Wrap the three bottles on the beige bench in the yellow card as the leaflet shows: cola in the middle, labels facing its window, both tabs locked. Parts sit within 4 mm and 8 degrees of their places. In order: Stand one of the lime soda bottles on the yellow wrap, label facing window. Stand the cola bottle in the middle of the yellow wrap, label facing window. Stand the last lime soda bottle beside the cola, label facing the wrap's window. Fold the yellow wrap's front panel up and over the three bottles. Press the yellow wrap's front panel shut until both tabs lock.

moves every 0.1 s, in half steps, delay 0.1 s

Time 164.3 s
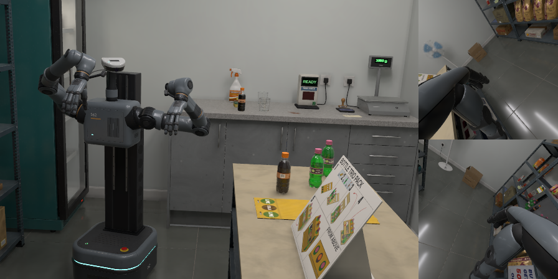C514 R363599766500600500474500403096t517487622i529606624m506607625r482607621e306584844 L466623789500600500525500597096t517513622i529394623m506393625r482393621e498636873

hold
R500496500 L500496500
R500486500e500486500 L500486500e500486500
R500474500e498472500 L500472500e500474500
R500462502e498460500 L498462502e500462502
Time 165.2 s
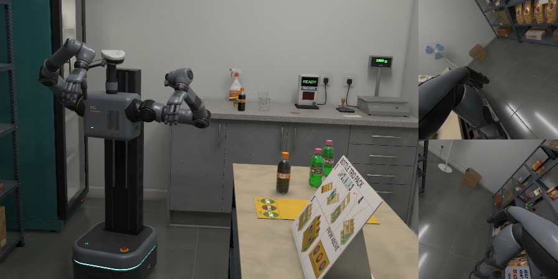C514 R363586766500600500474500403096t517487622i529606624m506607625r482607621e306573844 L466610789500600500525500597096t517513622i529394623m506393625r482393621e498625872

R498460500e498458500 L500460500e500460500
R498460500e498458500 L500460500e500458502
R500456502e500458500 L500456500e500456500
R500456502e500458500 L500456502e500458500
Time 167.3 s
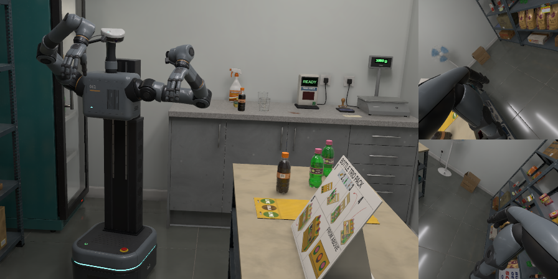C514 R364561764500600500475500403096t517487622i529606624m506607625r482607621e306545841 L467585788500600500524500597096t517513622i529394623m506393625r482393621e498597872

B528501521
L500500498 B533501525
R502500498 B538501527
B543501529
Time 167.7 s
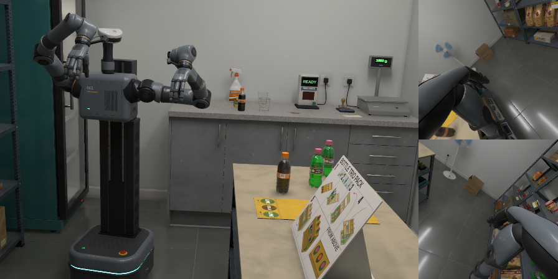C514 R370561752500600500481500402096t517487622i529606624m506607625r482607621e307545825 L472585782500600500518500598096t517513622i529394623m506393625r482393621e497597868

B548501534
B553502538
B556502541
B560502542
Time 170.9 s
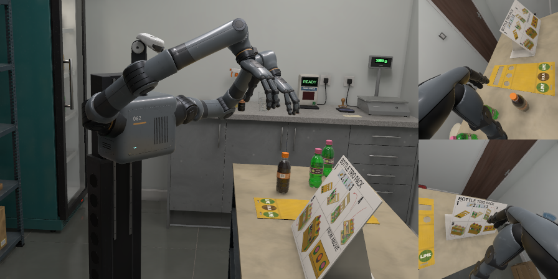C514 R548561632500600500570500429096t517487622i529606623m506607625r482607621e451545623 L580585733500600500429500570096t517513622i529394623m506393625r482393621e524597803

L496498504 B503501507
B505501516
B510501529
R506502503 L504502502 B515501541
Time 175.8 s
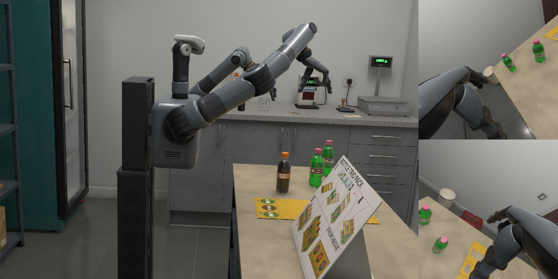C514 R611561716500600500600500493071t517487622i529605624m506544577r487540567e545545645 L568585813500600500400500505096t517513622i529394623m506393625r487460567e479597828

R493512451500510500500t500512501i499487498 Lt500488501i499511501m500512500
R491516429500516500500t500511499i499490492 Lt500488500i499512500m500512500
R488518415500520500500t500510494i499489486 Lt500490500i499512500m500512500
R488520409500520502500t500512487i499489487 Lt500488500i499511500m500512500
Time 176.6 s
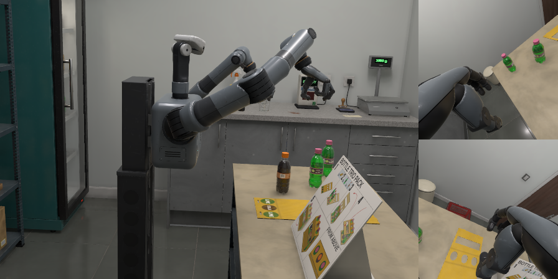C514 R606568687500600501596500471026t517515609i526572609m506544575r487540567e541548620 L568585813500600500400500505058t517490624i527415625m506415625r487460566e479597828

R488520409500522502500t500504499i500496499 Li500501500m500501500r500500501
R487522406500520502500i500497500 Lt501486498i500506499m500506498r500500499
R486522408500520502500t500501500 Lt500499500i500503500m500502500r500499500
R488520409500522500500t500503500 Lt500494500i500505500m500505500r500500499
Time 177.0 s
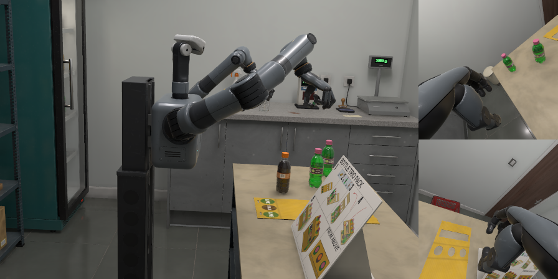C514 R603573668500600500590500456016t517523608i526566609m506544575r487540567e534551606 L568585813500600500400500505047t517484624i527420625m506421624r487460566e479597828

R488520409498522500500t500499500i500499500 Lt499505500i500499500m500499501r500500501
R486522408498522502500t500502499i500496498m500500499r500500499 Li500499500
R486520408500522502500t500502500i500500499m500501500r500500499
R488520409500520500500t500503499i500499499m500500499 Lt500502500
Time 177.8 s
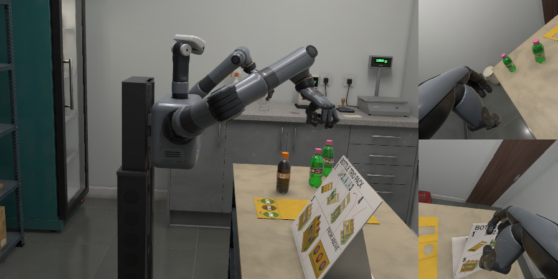C514 R597582629500600501572500431012t517527607i526566609m506544575r487540567e516557587 L568585813500600500400500505046t517485623i526422625m506422625r487460567e479597828

R498504480500506500500
R499502494
hold
hold
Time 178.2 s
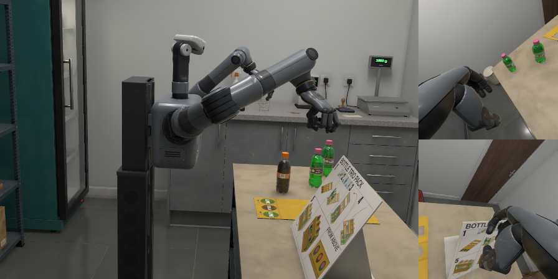C514 R596583623500600500569500427012t517527607i526566609m506544575r487540567e513558585 L568585813500600500400500505047t517485623i526422625m506422625r487460567e479597828

hold
L502500500
L506502501502502498500
L510504499504506496500
L514508499508508497500e506508501
L520510500511510495500e516506499
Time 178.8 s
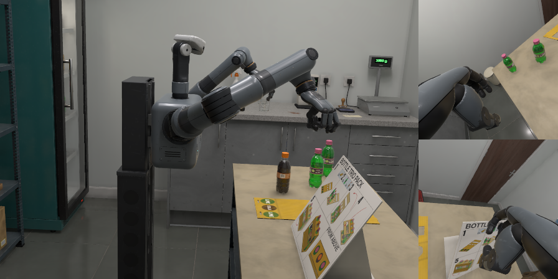C514 R596583623500600500569500427012t517527607i526566609m506544575r487540567e513558585 L569585813501600501400501507047t517485623i526422625m506422625r487460567e479597828

L528510499513512493500e516510499
L532512497515516491500e516510499
L537514495517518492500e520510500
L541514492521520490500e520510500
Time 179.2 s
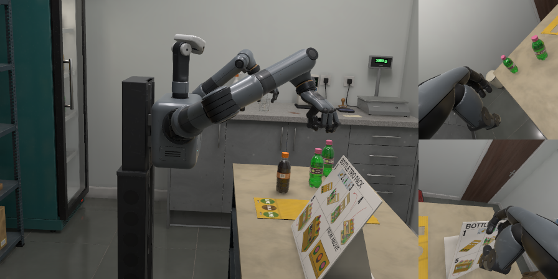C514 R596583623500600500569500427012t517527607i526566609m506544575r487540567e513558585 L575587813506599510402504517047t517485623i526422625m506422625r487460567e483599828

R500500500 L547514490525524486500e524512498
L551514487527526486500e524514498
L554514481532528485500e530514497
L559514475536532483500e530514497
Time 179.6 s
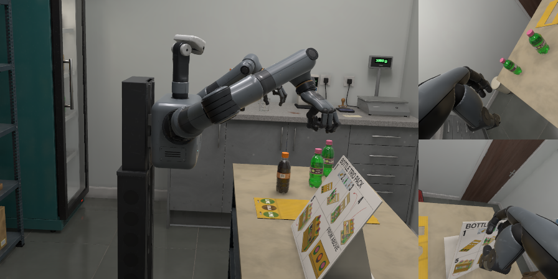C514 R596583623500600500569500427012t517527607i526566609m506544575r487540567e513558585 L585590811518595526407508535047t517485623i526422625m506422625r487460567e488601828

L561512470538536481500e533516495
L564508464542538480500e537516493
L566504456546538478500e539512494
L567500446550542477500e539508494
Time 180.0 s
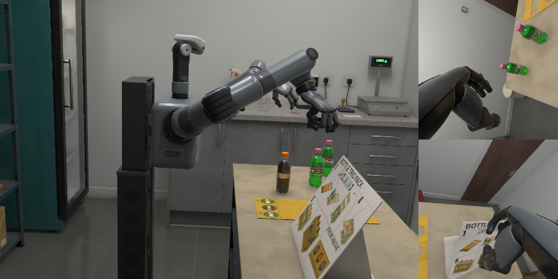C514 R596583623500600500569500427012t517527607i526566609m506544575r487540567e513558585 L599592805538581544420506559047t517485623i526422625m506422625r487460567e495604827

L566494434555544475500e545510490
L564490422557546473500e547508488
L561486409561548472500e543506490
L554482399565550468500e547502486
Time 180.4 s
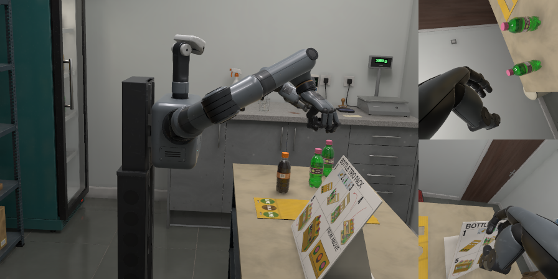C514 R596583623500600500569500427012t517527607i526566609m506544575r487540567e513558585 L615590792566552554442489581047t517485623i526422625m506422625r487460567e505605825

L545478384568552464500e545504486
L534476371570554462500e546504484
L523474360572556459500
L508476350573556455500
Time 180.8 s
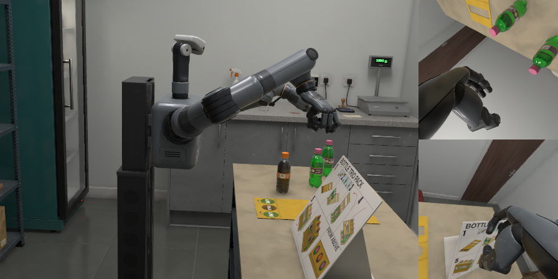C514 R596583623500600500569500427012t517527607i526566609m506544575r487540567e513558585 L625584767592507539467458585047t517485623i526422625m506422625r487460567e515605822

L491480342575556451500
L475478337578556443500e542482484
L473462361579552429500e531478489
L486440416572538418500e517482494
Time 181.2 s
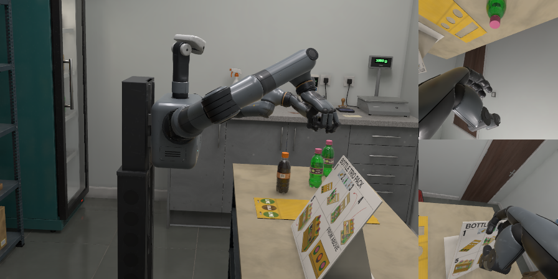C514 R596583623500600500569500427012t517527607i526566609m506544575r487540567e513558585 L624578731592462490475425562047t517485623i526422625m506422625r487460567e525602817

L501428472560526417500e502488500
L508432501555518423500e498492502
L507450507557518429500e496496504
L504472500560518439500
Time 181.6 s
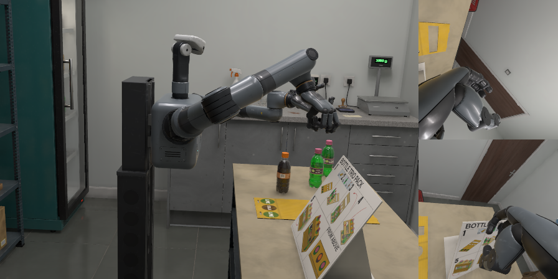C514 R596583623500600500569500427012t517527607i526566609m506544575r487540567e513558585 L621563719553433448440427534047t517485623i526422625m506422625r487460567e527599817

L508502497565518452500
L514526499570518460500e511492495
L520552504575516471500e513494493
L524576506578512479500e513490493
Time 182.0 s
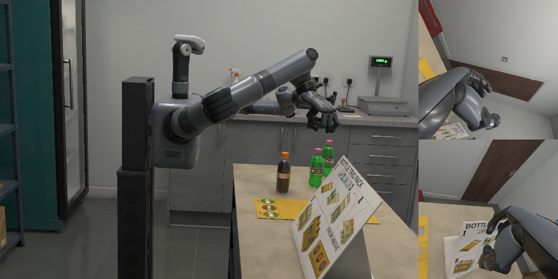C514 R596583623500600500569500427012t517527607i526566609m506544575r487540567e513558585 L622563717519452414418445513047t517485623i526422625m506422625r487460567e528597816

L516586499582514484500e519480490
L502592482588520486500e530472483
L487588471590524486500e534462479
L481580472588526486500
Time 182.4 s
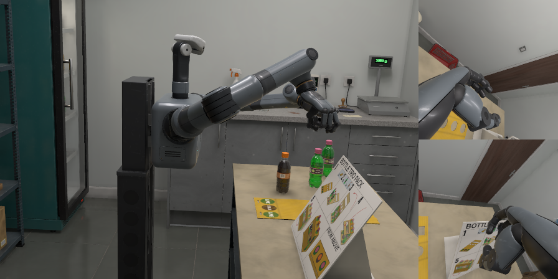C514 R596583623500600500569500427012t517527607i526566609m506544575r487540567e513558585 L624583716504509400410456493047t517485623i526422625m506422625r487460567e532594814

L483570488584524486500
L487558505578520487500
L494546520571516489500
L501532530567512490500
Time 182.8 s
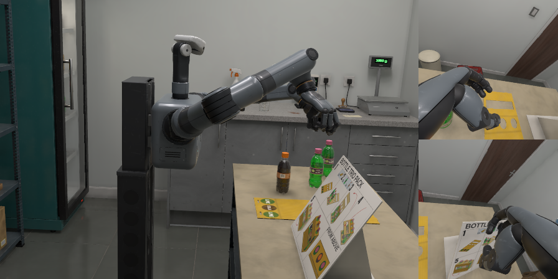C514 R596583623500600500569500427012t517527607i526566609m506544575r487540567e513558585 L620601714492565424404473487047t517485623i526422625m506422625r487460567e539585809

L507522537561506492500
L506512541555504493500
L506504541551502495500e510462483
L508496541545500494500e507466485
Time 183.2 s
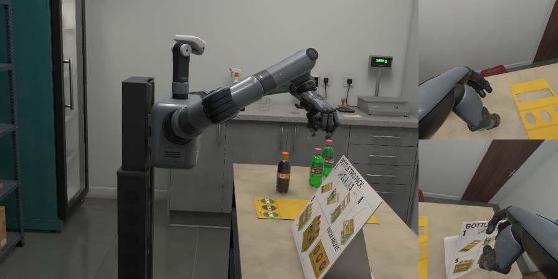C514 R596583623500600500569500427012t517527607i526566609m506544575r487540567e513558585 L622607723494592461402487484047t517485623i526422625m506422625r487460567e542577804

L509492537539498494500e505470486
L507492533533498495500
L504490526524498496500
L502492522518498498500
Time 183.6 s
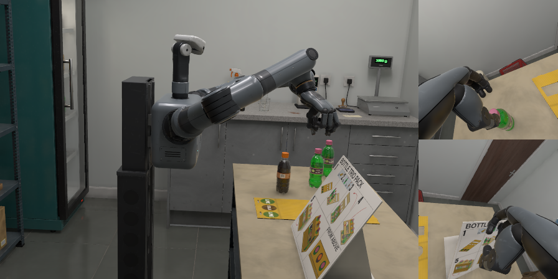C514 R596583623500600500569500427012t517527607i526566609m506544575r487540567e513558585 L624606732499599490402497481047t517485623i526422625m506422625r487460567e544571801

L502492516514498499500
hold
hold
L500504500
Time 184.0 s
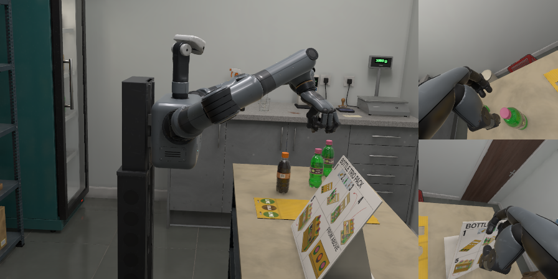C514 R596583623500600500569500427012t517527607i526566609m506544575r487540567e513558585 L624605736500600500402500479047t517485623i526422625m506422625r487460567e544569800

L498524504502500498500
L495548506
L496566504
L498572504t500497500i500503500m500503500
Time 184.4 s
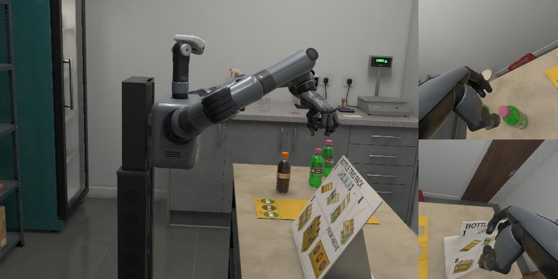C514 R596583623500600500569500427012t517527607i526566609m506544575r487540567e513558585 L624610736500600501402501479047t517485623i526422625m506422625r487460567e544571801

L498566502t500491500i499508500m500508500
L498550500t500488500i499512500m500512500
L498528500t500489500i499512500m500512500
L500514500t500490500i500505500m500505500
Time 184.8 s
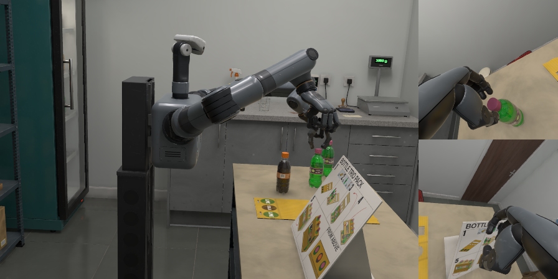C514 R596583623500600500569500427012t517527607i526566609m506544575r487540567e513558585 L623624737500600501402501479032t517478623i526429625m506429625r487460567e544575803

L500506500t500498500i500499500m500505500
Lt501491497i499507498m500506498r500500499
Lt502479492i499515495m500512494r500500497
Lt504468486i498519493m500516491
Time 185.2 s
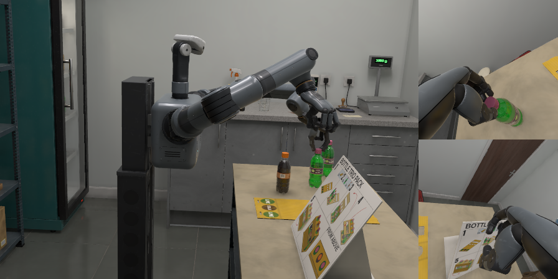C514 R596583623500600500569500427012t517527607i526566609m506544575r487540567e513558585 L623625737501600501402501479021t517472623i525433625m506435625r487460567e544576803

Li499517494m500515493r500500497
Lt504468487i499518494m500516493r500500497
Lr500500497
Lr500500497
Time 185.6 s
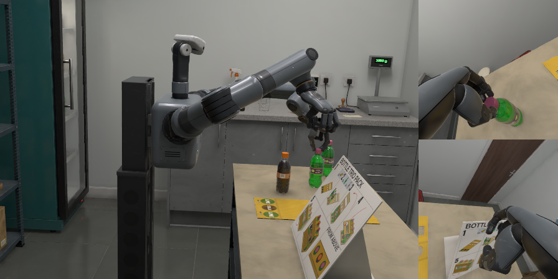C514 R596583623500600500569500427012t517527607i526566609m506544575r487540567e513558585 L623625737501600501402501479018t517471623i525435624m506436624r487460562e544576803

R500500500
Lt504469487r500499497
hold
Lt504470488m500516493r500499498
L500500500
